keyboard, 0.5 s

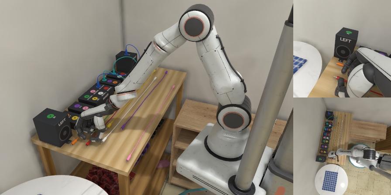R -260 762 802, -18 91 -38, -92 -2 39, 6, tips 25 47 155, 25 87 156, 9 62 106, -14 57 94, -30 55 84. Base. Camera 1620, 0 55 84, 100 -1 0

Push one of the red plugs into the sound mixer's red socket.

> a1 f19 s1
